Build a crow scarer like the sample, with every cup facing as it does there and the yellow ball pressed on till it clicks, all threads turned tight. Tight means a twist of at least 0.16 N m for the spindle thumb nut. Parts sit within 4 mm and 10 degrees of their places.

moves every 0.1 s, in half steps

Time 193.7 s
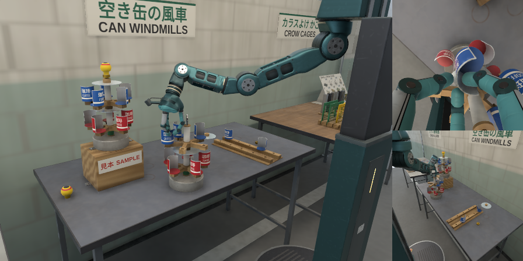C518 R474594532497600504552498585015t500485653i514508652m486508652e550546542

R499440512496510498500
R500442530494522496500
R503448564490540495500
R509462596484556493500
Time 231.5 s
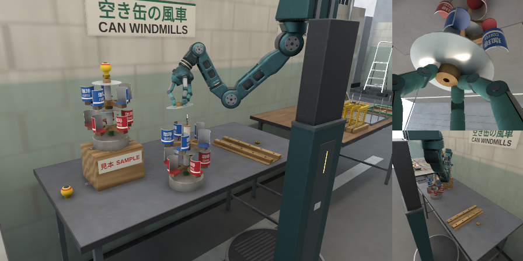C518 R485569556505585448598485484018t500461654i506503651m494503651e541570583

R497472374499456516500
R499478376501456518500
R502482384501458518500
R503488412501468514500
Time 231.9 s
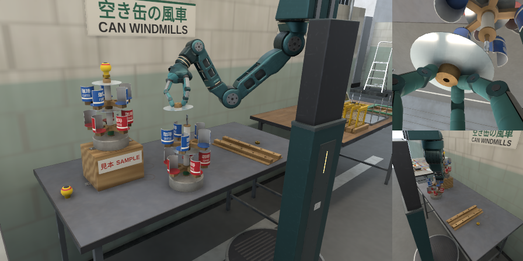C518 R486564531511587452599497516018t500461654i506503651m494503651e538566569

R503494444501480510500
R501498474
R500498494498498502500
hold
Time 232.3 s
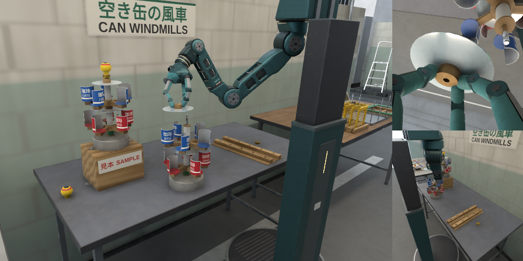C518 R486564525511587452598500522018t500461654i506503651m494503651e537565565

hold
R513506525502500502500
R529512551504500504500
R535518564506500506500
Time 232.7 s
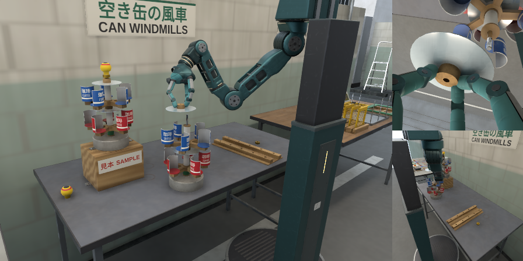C518 R489565530509588454598501521018t500461654i506503651m494503651e539568568

R535522564506500504500
R529528553504500502500
R520530535
R509520518
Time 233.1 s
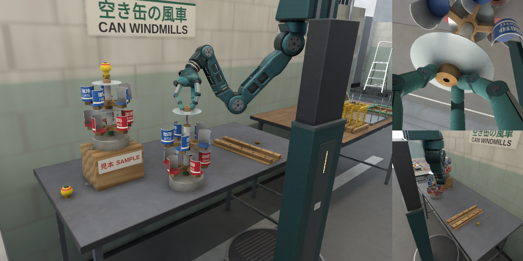C518 R495571542507590456598503521018t500461654i506503651m494503651e545574574

hold
hold
hold
R500508498
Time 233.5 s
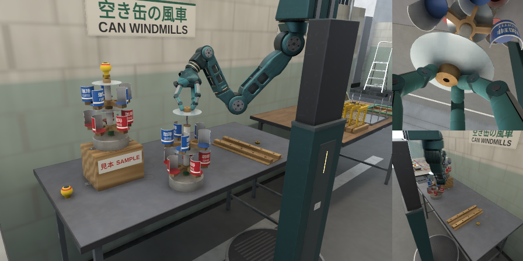C518 R495572542507590456598503521018t500461654i506503651m494503651e546574574

R500516498
R500518500502500498500
R500516500
R500510500500500500500
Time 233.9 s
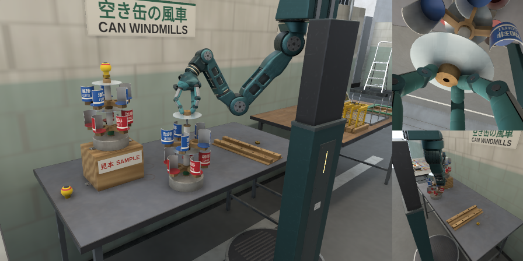C518 R495575542508590457598501522018t500461654i506503651m494503651e548576574

hold
hold
hold
R500518500
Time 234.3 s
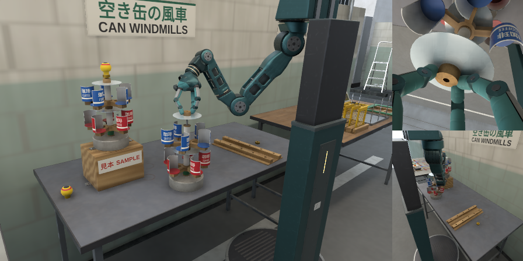C518 R495576542508590457598502522018t500461654i506503651m494503651e548576574

R500538500
R502544500
R502534500
R500526500
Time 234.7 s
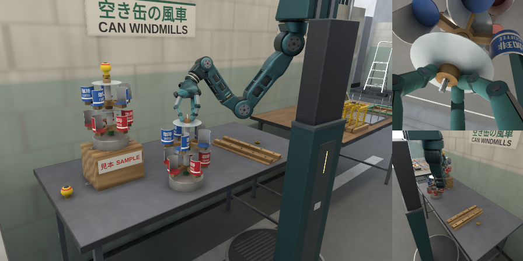C518 R495584542508590457598502522018t500461654i506503651m494503651e553579575

R500522500
hold
hold
hold
Rt500492500i502501502m498501502
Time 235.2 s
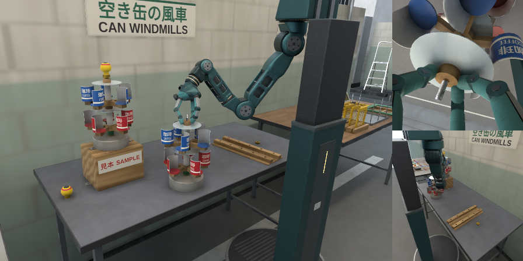C518 R495586542508590457598502522018t500461654i506503651m494503651e555580575

Rt500490500i503502502m497502502
Rt500489501i504502502m496502502
Rt500490500m498501501
R500500500t500494498i500500501m500500501
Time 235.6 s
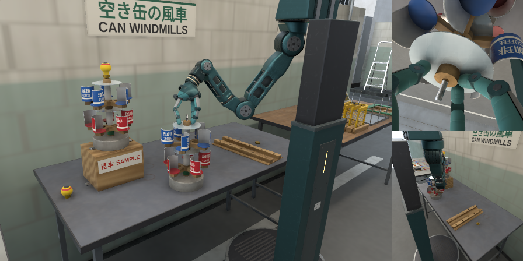C518 R495586542508590457598502522031t500448655i509505652m491505653e555581575

Ri498499500m501499500
Ri497498500
Ri497498499
Ri499499500
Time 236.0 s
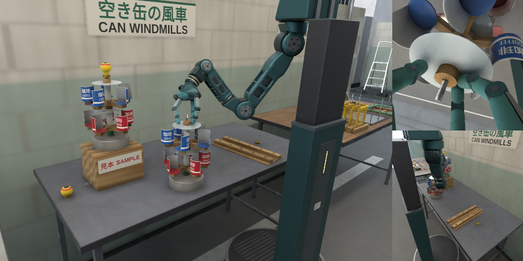C518 R495586542508590457598502522030t500446653i507504653m492505653e555580575

Rt500501500
Ri501500500
hold
R500498502t500501500
R502486508
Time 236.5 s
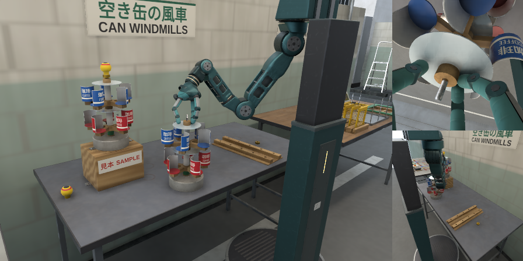C518 R495586542508590457598502522030t500447653i508504653m492505653e555580575

R503468518
R502452530500502500500
R502448546500504498500
R514474575500512492500
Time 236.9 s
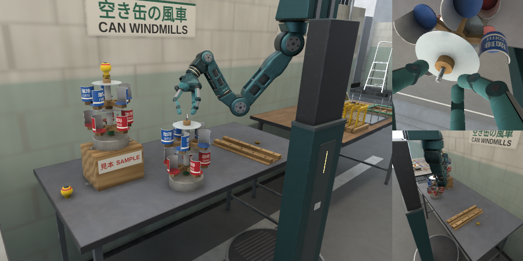C518 R496576550507590456598501519030t500448653i508504653m492505653e550577578

R530510603499524484500
R542542614499532480500
R550558611499538478500
R556568605501542476500
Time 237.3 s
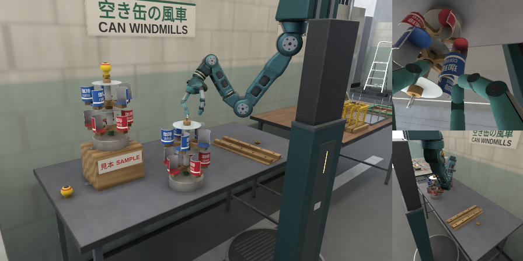C518 R505586574509588453599487494030t500448653i508504653m492505653e557581588

R555572601503548476500
R557574599503554474500
R561574597502558470500
R565570593504564468500
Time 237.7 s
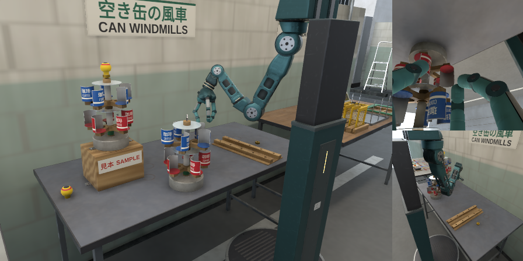C518 R517601594507586450584468456030t500448653i508504653m492505653e572587592

R567568589504568468500
R566562583504568470500
R564558577506568470500
R564554571508570470500
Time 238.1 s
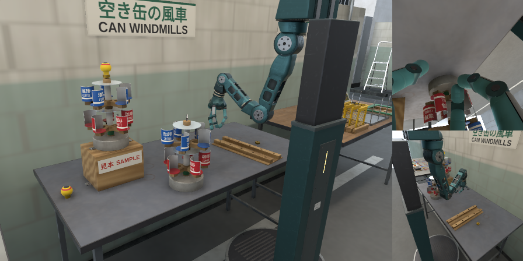C518 R531614611501587450544455422030t500448653i508504653m492505653e582590592

R562552569508570470500
R562550567508570472500
R564546565511570473500
R566544565515572475500
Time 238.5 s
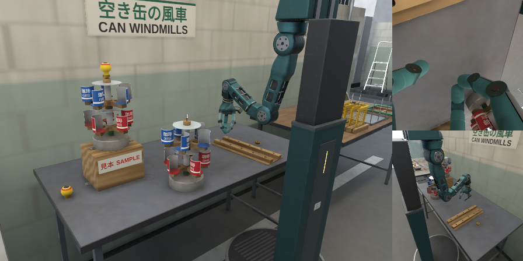C518 R545624625494590456490456411030t500448653i508504653m492505653e587591591

R566542565517572477500
R565542563517570479500
R567540562519570479500
R567538562523570481500
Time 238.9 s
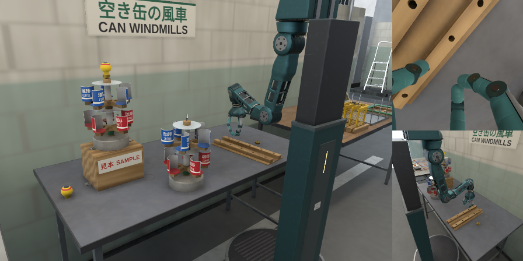C518 R559633639489595473440471425030t500448653i508504653m492505653e591592590

R569538562527570483500
R573536562529570484500
R576532564531570486500
R576528564535568488500
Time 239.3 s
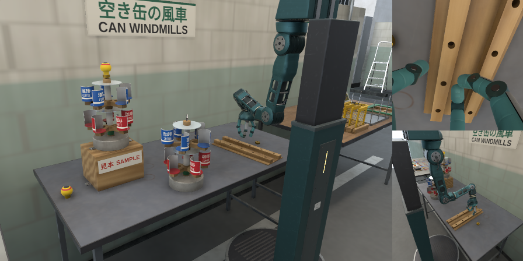C518 R575640653491600499408491461030t500448653i508504653m492505653e594592589

R575524562538564490500
R575514560540562492500
R573504556540558496500
R554500541532544496500
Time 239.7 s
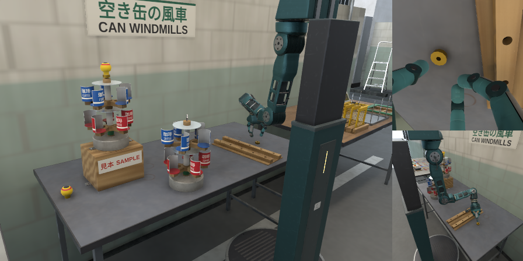C518 R591643666501596528400500503030t500448653i508504653m492505653e596592589

R533500524520526497500
R515500511510512499500
R504500504504504500500
hold
